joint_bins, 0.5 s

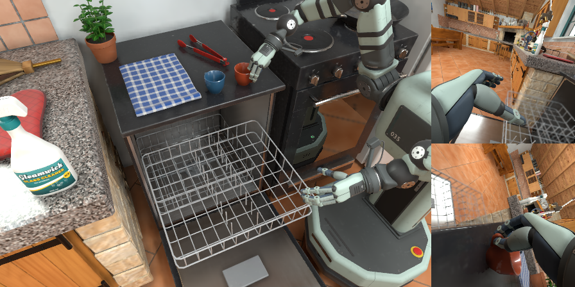R joints 163 8 -66 114 -69 -15 -58, 425 -419 891, 35 -13 -93, 81 53 23, 0, tips 12 33 104, 22 46 106, 7 42 104, -9 36 47. L joints 138 26 59 138 52 50 67, 483 21 868, 48 -77 -43, -87 -48 -10, 81, tips 13 10 103, 18 -89 104, 3 -89 105, -11 -90 102. Torso joints 470. Camera 868 339 1500, -24 -63 -74, -92 39 -3

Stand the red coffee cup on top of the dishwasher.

128 128 128 128 128 128 128 81 128 115 127 127 138 128 127 142 128 128 127 131 128 128 128 128 128 128 128 255 128 128 128 128 128 128 128 128 128 128 128 128 128
